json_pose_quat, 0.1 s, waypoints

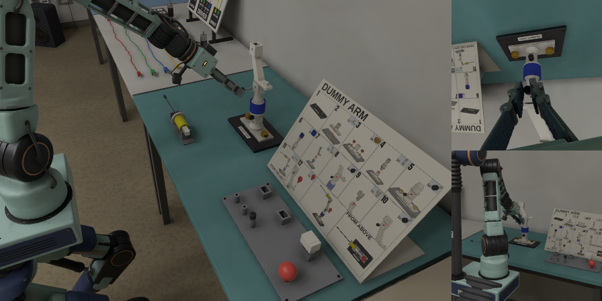R 614 132 181, 70 -15 -70, 0 98 -21, 14. Base. Camera 203 -707 716, 32 70 -64, 91 -41 0
{"arm": {"position": [0.614, 0.132, 0.181], "rotation": [0.378, -0.041, 0.920, -0.097], "gripper": 0.014}, "base": [0.000, 0.000, 0.000]}

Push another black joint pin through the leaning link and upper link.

{"arm": {"position": [0.616, 0.131, 0.181], "rotation": [0.392, -0.042, 0.914, -0.093], "gripper": 0.008}, "base": [0.000, 0.000, 0.001]}
